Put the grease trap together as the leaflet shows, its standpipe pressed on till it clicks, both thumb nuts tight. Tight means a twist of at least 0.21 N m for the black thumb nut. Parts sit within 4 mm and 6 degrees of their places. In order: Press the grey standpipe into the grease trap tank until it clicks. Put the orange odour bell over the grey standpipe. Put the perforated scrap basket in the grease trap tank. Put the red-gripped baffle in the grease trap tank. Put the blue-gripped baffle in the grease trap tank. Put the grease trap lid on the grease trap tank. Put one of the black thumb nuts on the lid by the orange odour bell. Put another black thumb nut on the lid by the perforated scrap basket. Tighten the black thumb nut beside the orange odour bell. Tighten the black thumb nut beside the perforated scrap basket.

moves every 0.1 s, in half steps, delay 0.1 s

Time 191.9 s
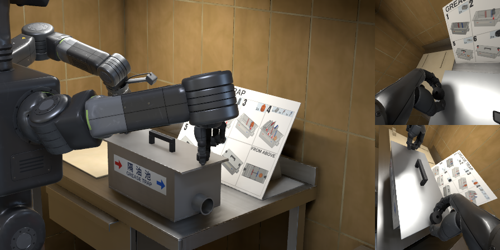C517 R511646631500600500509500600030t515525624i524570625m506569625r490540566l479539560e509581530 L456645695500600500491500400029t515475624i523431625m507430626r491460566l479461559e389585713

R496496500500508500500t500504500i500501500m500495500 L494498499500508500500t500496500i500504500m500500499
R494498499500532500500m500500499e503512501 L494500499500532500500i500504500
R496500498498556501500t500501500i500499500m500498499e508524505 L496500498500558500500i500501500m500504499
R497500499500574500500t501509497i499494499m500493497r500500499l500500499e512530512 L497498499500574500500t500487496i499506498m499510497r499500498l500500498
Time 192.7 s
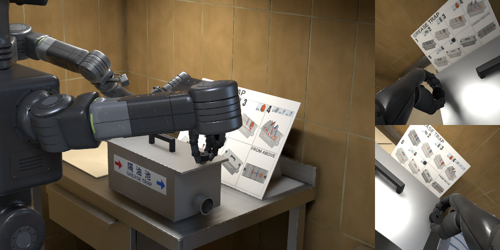C517 R510646630499600499581501559023t515529624i524568625m505565625r490540563l479539557e513586540 L456645694500600500419500441023t516472624i524434625m506433625r491460563l480461556e367587719

R498496501499600498500m500487495e506476602 L498498501500600500500
R500496500499594498500i499488497r500500497e499466597 L498498501499592498500r500500497l500500498
R500496500499586498500r500501497l500500498 L500498500499584498500r500500497l500500498
R500496500499582498500e493484580 L500498500499582498500
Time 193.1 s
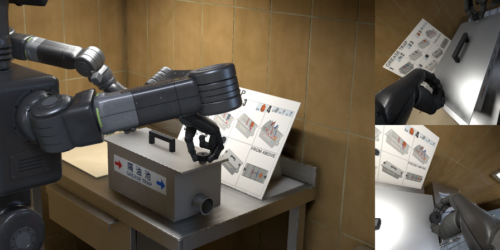C517 R510646631500600500600500498023t514528624i524567625m505565625r490540560l479540554e513581559 L456646695499600501400499502023t517471624i524435625m505433625r491460559l479460554e357589719

R502498499498582501500t504525491i498489497m500488495r500501497l500500498e485472575 L501498502499582498500e505530504
R502498499498582501500t504523492i498490497m500489495l500501498e477456573 L503498501497580499500t499477492i498511497r499499498l500499499e520554506
R502498499498590501500t504522493m500490496r500501498e471454572 L502498499497588499500e540568504
R503498498498600501500i498491497e470464570 L502498499498600501500t498477492i498510497m500512496l500499499
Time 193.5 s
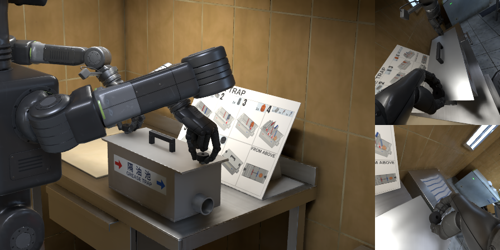C517 R510646631500600500587500451023t515528624i524567625m506565625r490541557l479540552e510577570 L455645695500600500413500549023t517472624i524435625m505433625r490460558l479460552e359594720

R503496498498586501500t501511497i499495499m500495498e474472553 L502498499499586498500t499488497i499505499m500506498
R503496498499546498500t500501500i501500500m500499500r500499501l500499501 L503498498499546498500t501500500i500501500m500501500r501501501l500501501
Rt500499500i501501500m500501500 Lt500501500i500499500m500499500
R502496496500500500500t501499500i500502500m500501500 L502498496501500502500t499501500i500499500m500498500
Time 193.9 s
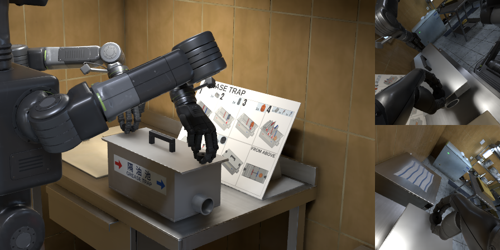C517 R510646631500600500556500417026t513525624i524568625m505566626r491541557l478540552e506572580 L456645695501600500444501583026t519474624i525434625m505433626r491460558l478460552e368601720

R502498496501474502500t501499499i500503500m500502499 L501500497501474502500t498501500i500498500m500497500
R501498497501434502500t501499499i500504500m500503499 L501500497501432502500t499502500i500497500m500497500
R498498497500406500500t502496500i500504500m500506500r500500502l501500502e506480449 L498498497500406500500t498504500i500495500m500497500r499500503l501500502e438472503
R497496495500404500500i500502500r499501504l500500502 L497494495499406498500t498504500l500500502
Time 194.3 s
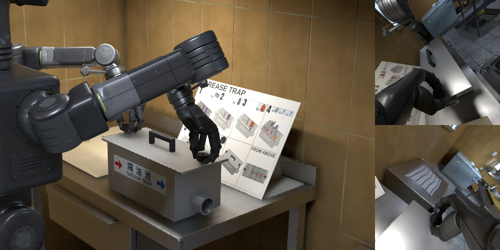C517 R511646631500600500582500443033t514523624i524572625m505569625r491540558l478540553e507570574 L456646695499600500417499556032t517477625i525430625m505429626r491461559l479460553e361599720

R498498497500412500500m501503500r500500505l500499505 L499494494499412498500i499498500m501498500r500501503l500501505
R501500497500418500500t501500500m501501500l500499503e510498433 L501498497499416498500t498501500r500499504
R502500499500418500500t500501500r500500502 L502498499500416500500r500499504l501500504e502464496
R499498498500416500500r500500502l501500502 L501498497500416500500l501500502
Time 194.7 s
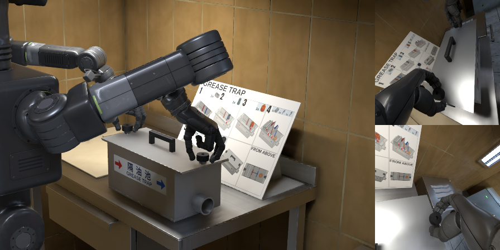C517 R510646631500600499600500493037t515521624i524573625m506572625r490540563l478539557e508569565 L456646695500600500400500507036t515479625i524428625m506428626r490461563l478461558e357595720

R498498497500410500500e507516409 L501496497500410500500r500500502
R500498496503404501500r500500502 L501498497500402500500
R500496496503402501500r500500502l500500502e498526401 L501496497500398500500r500500501
R500498496500404500500 L501496497502402499500
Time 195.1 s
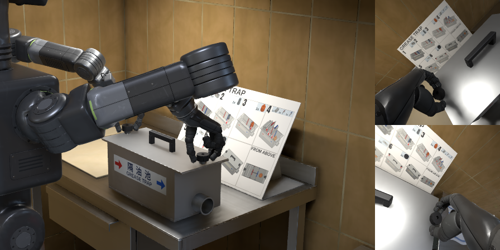C517 R510646631500600499584501554036t515521624i524573625m506572625r490541565l479539558e510572547 L456646695500600499416500446036t515479625i524428625m506427626r490460565l479461559e363590719

R499498498500408500500 L500498500503406501500e590484482
R500498500501414502500 L498500501501414502500
R500498500501422502500 L497498499499420503500
R500496500503428501500t500501500m500499500e503532477 L497498499499426503500t500498500i500501500m500502500e570490473
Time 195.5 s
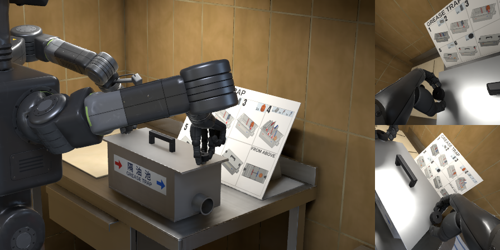C517 R510646630501600499530501595036t515521624i524573625m506572625r490541566l479539560e509577532 L456645695501600500470500405036t515479625i524428625m506427626r490460566l479461559e383587716

R498496501503452501500t500505500i500494500m500496500 L497500499501450502500t500494500i500505500m500506500
Ri500491500
Rt500504500i500496500m500496500 Lt500495500i500505500m500506500
R496498500500504500500t500504500i499501500m500496500 L494498499498504501500t500495500i500505500m500500499
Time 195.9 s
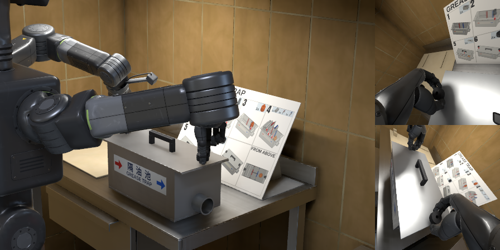C517 R511645631500600500509500600028t515526624i525568626m506569625r490541566l479539560e509581530 L456646695500600501491501400027t515474625i524433625m507431626r490460566l479461559e389586713

R496500498500526500500m500495500e502510499 L496498498498526501500t500492498i500503499m500505498r500500499
R496500498498552501500i499496500m500499500e506522501 L496498498500554500500t501482494i499508497m499510496r500500497l500500498e454492517
R496500498498570501500t502512497i499490498m500494498r500500498l500501498e510526513 L497498499500572500500t502477492i498511496m499513495
R497498499499582498500t503521493i498485496m499489495r500500497l501500497 L497498499499582498500t501483494i499509497m500511496r500500497l501500497
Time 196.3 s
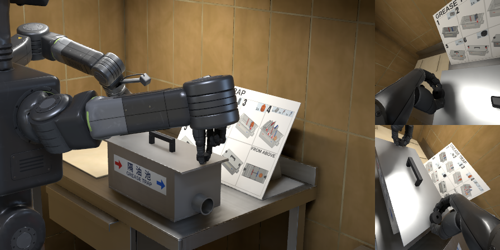C517 R510646631499600499538501593026t514528624i524569626m507568626r490541566l479539559e510584531 L456646695499600500461500408024t516472624i524434625m506432625r490460564l479461558e381585716

R497498499501592497500t503524491i498484495m499487494l501500497 L497498499499590498500t501482494r500500497
R498498501501598497500t503524491i498483495m499486494r500500497l501501497 L497496499499596498500r500500497l501499497
R500498500500600500500m500487495r500500497l501500497e510474593 L497496499500600500500t500483495i499507498m500509497r500500497e416512509
R500496500500600500500l500500498 L499498498500600500500t500481494i498509498m499511496r500500497l500500498e432500504
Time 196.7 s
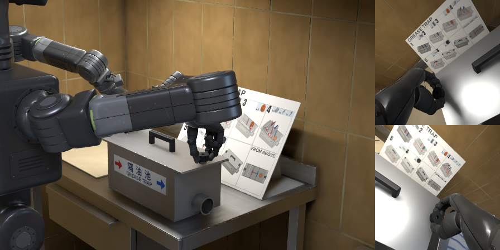C517 R510646631500600500582500557023t514529624i524567625m506566624r490541562l479540556e512583539 L456646695499600500418499443024t516472624i524434625m507432625r491460561l480460555e368588719

R499496498499596498500t504525491m500488496r500500497l500500498 L499498498499594498500t501478493i498510498m499512496l500500498
R501498497499588498500 L499496498499586498500t501475491i498511497m499513495r499499498l500500498
R501498497500584500500i497486496r500501497l500501498e495496580 L500496500499582498500l500499498
R501498497500582500500t504524492m499489496l500501498 L502496499501582497500
